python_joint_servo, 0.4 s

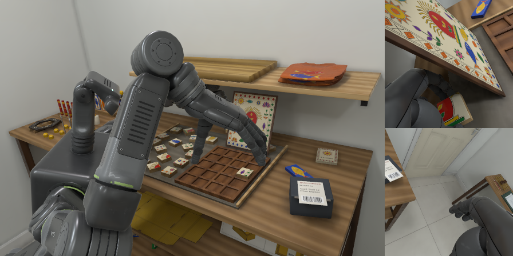R joints 139 47 -63 84 -95 115 -144, 491 -290 1174, 0 0 -100, 100 0 0, 96, tips 15 -12 123, 21 106 124, 4 106 125, -13 107 122, -28 104 102. L joints 121 69 -100 57 120 -71 -36, 587 528 864, -5 -13 -99, -92 39 0, 44, tips 15 -17 124, 24 -75 125, 7 -75 125, -10 -40 61, -21 -40 54. Torso joints 125. Base. Camera 454 -778 1450, -4 91 -40, 100 1 -9
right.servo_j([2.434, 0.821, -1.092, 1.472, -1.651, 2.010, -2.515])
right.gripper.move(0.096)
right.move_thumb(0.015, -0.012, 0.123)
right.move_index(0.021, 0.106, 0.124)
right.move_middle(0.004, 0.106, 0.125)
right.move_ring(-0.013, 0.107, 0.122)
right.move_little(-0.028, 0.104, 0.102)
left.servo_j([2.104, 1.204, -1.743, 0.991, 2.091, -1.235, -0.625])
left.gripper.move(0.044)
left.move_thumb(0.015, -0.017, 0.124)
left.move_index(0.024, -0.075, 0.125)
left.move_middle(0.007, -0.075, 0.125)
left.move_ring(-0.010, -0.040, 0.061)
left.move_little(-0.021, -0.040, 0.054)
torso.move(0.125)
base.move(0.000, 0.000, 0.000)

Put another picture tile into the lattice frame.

left.servo_j([2.221, 1.440, -1.782, 1.347, 1.967, -1.205, -0.402])
left.gripper.move(0.029)
left.move_thumb(0.016, -0.028, 0.122)
left.move_index(0.023, -0.070, 0.125)
left.move_middle(0.006, -0.069, 0.123)
left.move_ring(-0.010, -0.041, 0.058)
left.move_little(-0.021, -0.040, 0.053)
